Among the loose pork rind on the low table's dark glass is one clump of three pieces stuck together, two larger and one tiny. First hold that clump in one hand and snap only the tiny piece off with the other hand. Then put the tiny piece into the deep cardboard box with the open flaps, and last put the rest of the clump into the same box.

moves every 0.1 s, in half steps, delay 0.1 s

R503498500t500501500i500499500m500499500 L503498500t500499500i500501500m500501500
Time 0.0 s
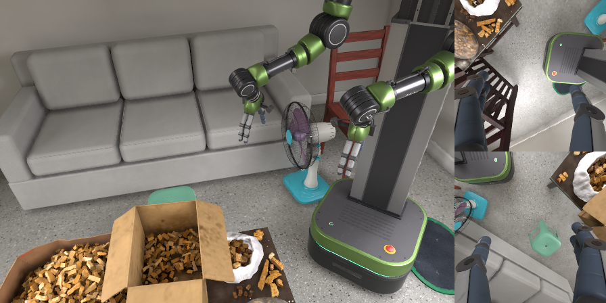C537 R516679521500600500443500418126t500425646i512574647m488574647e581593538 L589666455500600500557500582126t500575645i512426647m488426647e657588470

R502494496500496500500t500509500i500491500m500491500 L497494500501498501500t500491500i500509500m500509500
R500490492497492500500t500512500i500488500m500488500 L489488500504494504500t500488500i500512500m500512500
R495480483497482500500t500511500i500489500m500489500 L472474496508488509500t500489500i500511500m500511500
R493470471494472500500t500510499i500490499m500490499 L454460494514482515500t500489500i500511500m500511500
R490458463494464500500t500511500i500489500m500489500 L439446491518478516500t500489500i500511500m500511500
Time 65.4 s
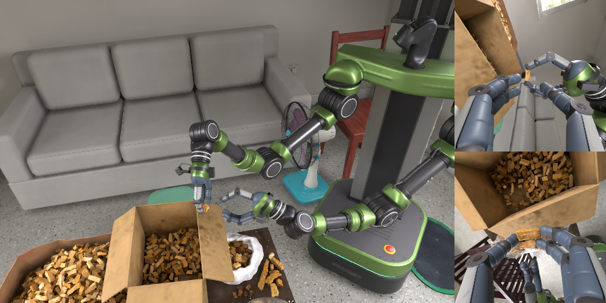C537 R470698441500596473519527594027t500474645i512523646m488514647e528707504 L489695436401510510494406534030t500524645i512477646m488477646e624726456

R435536530531530495500
R435538530533530497500 L503498500
R435538530531530498500
R437542529530530497500
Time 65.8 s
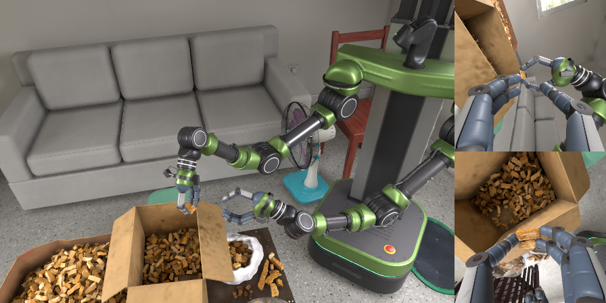C537 R457705447500600493539506592027t500474645i512523646m488514647e525699503 L490695436401510510494406534030t500524645i512477646m488477646e624726456

R444552525527526497500
R457570518521520499500
R473590512514514501500
R487610507
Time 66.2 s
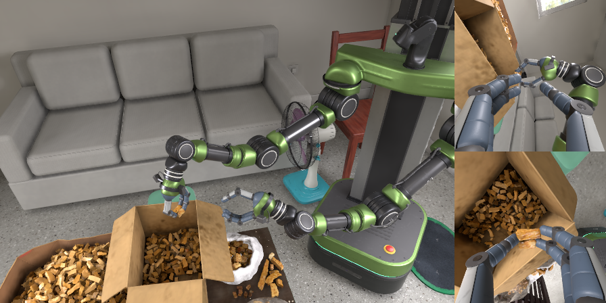C537 R446715452503599510553490584027t500474645i512523646m488514647e523691501 L490695435401510510494406534030t500524645i512477646m488477646e624726456

R497622503i500497500
R501628501
R503624500
R503618500
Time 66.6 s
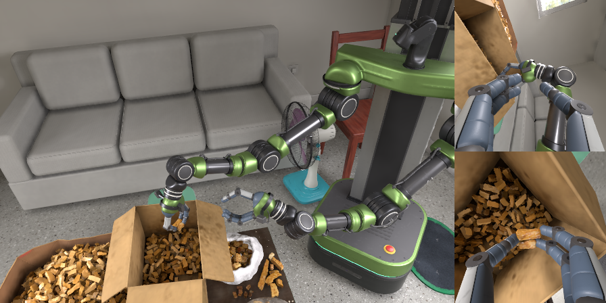C537 R444735453503599513555488582028t500474645i512523646m488514647e525698502 L490695435401510510494406534030t500524645i512477646m488477646e624726456

R503602500
R503584500
R503562500
R503542500
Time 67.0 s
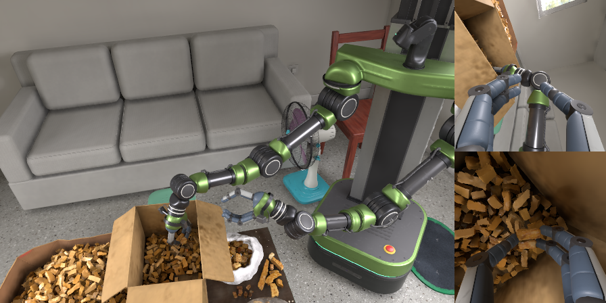C537 R444754453503599513555488582028t500474645i512523646m488514647e527704503 L490695435401510510494406534030t500524645i512477646m488477646e624726456

R501524501
Rt500507498i500496499
hold
hold
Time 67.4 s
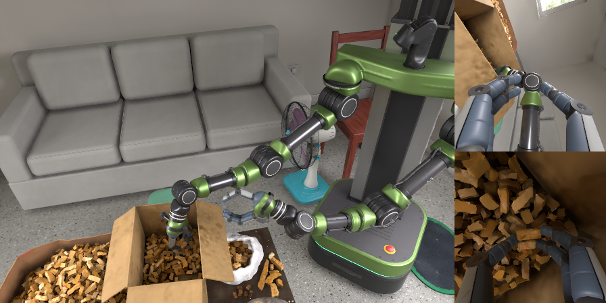C537 R444760452503599513555488582027t500474645i512523646m488513646e527705504 L490695436401510510494406534030t500524645i512477646m488477646e624726456

hold
R504502502
hold
hold
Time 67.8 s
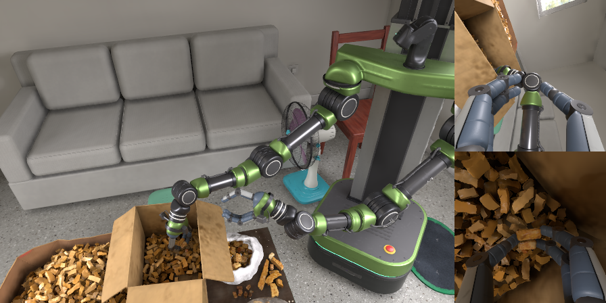C537 R444760452503599513555488582026t500475645i512523646m488513647e527705503 L490695435401510510494406534030t500524645i512477646m488477646e624726456

R503498500
hold
hold
hold
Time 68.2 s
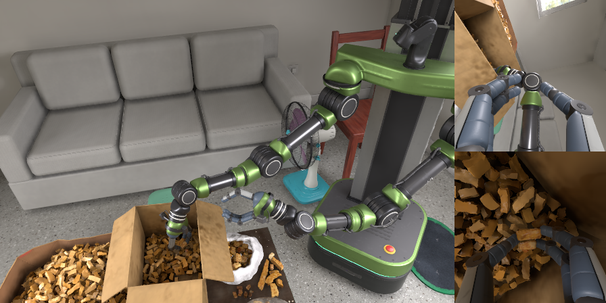C537 R444760452503599513555488582026t500475645i512523646m488513647e527704503 L490695436401510510494406534030t500524645i512477646m488477646e624726456

hold
R503500503t500505499i500497500m500498499
Rt500499500i500502500m500506500
Rt500494500i500507500m500515500
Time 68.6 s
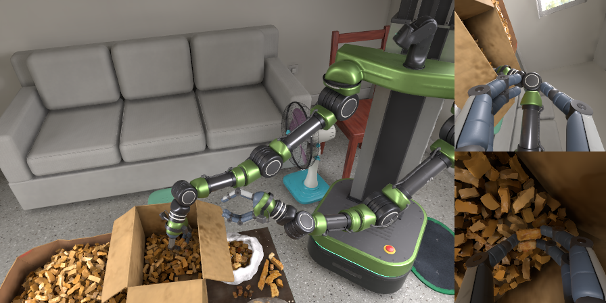C537 R444760452503599513555488582026t500475645i512523646m488513647e527704503 L490695436401510510494406534030t500524645i512477646m488477646e624726456

Rt500492501i500508501m500518500
Rt500492501i500509501m500514500
Ri500508501
Rt500496500i500507501
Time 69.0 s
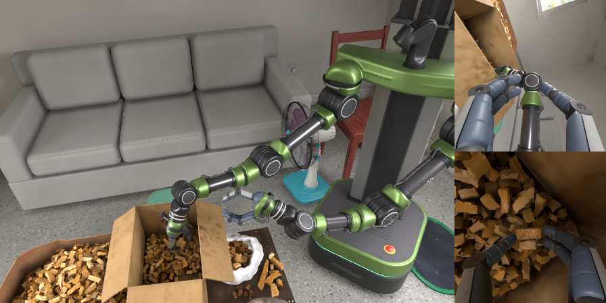C537 R444760452503599513555488582043t500469645i512529646m488529647e527704503 L490695435401510510494406534030t500524645i512477646m488477646e624726456

Rt500497500i500505501
hold
Ri500501500
R504496502
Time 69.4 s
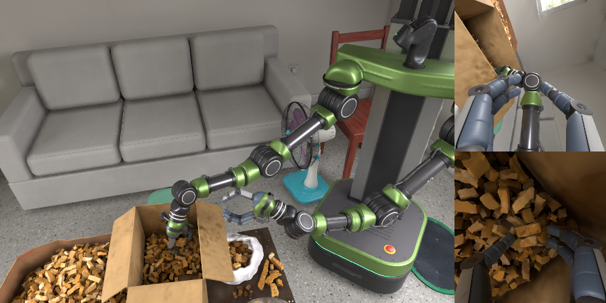C537 R444760452503599513555488582051t500466645i512535647m488532647e527704503 L490695435401510510494406534030t500524645i512477646m488477646e624726456

R504494502i500499500
R504478502
R503456503t500499500i500498500
R503426503t500500501i500498500
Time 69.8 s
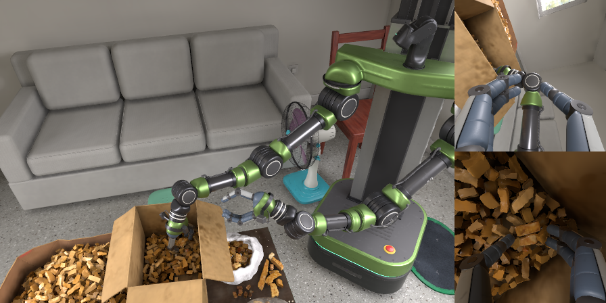C537 R444759452503599513555488582051t500465645i512535647m488532647e528705504 L490695435401510510494406534030t500524645i512477646m488477646e624726456

R501400501t500502500i500498500
R503382500
R503374500
R506370503
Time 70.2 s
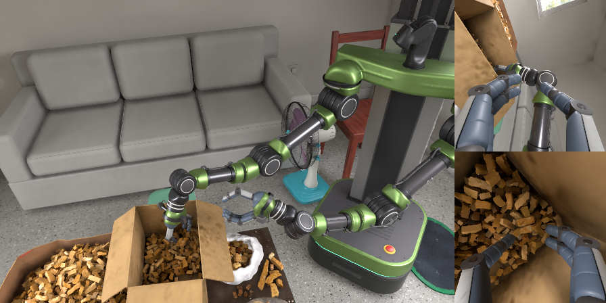C537 R444745453503599512555488582049t500466646i512533647m488532647e526702503 L490695435401510510494406534030t500524645i512477646m488477646e624726456

R507370504
R510372507
R514376509
R515394510
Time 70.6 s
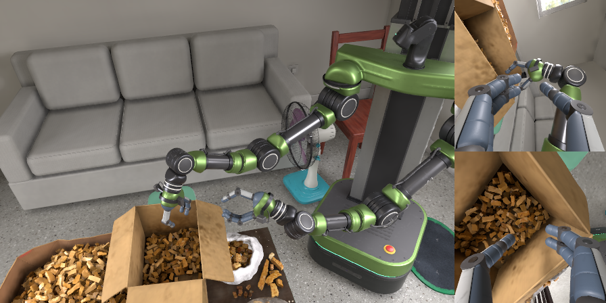C537 R445722453503599512555488582049t500467645i512533647m488532647e524694502 L490695435401510510494406534030t500524645i512477646m488477646e624726456

R514420509
R510448507
R506474503
hold
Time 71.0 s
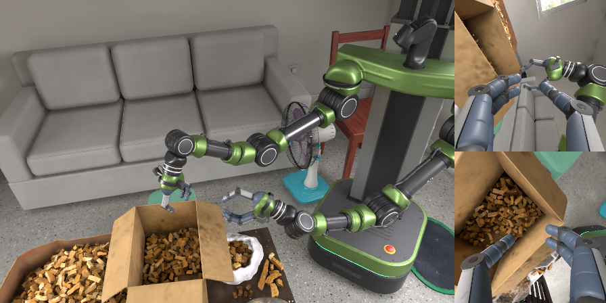C537 R447707455503599512555488582049t500467645i512533647m488532647e522688501 L490695436401510510494406534030t500524645i512477646m488477646e624726456

hold
hold
hold
hold
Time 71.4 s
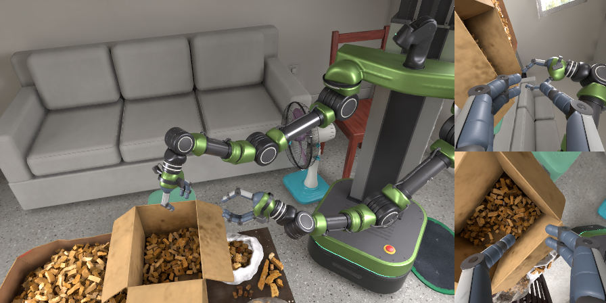C537 R447706455503599513555488582049t500467645i512533647m488532647e522687501 L490695435401510510494406534030t500524645i512477646m488477646e624726456

hold
hold
hold
hold
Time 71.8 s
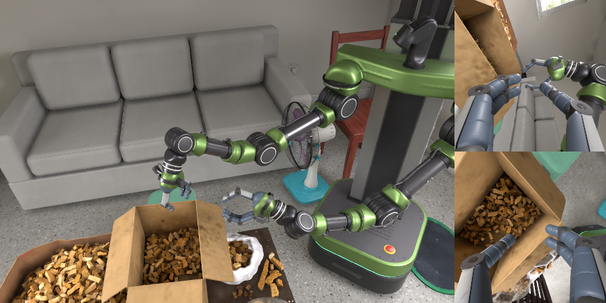C537 R447706455503599513555488582049t500467645i512533647m488532647e522687501 L490695435401510510494406534030t500524645i512477646m488477646e624726456

hold
hold
hold
hold
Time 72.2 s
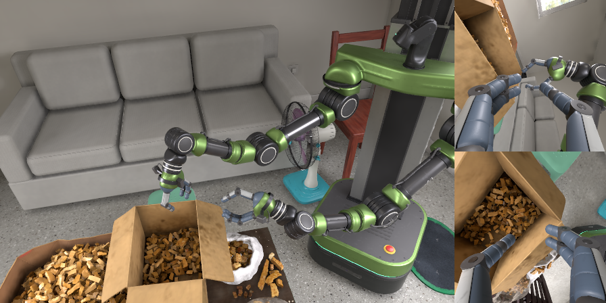C537 R447706455503599513555488582049t500467645i512533647m488532647e522687501 L490695435401510510494406534030t500524645i512477646m488477646e624726456

hold
hold
hold
hold
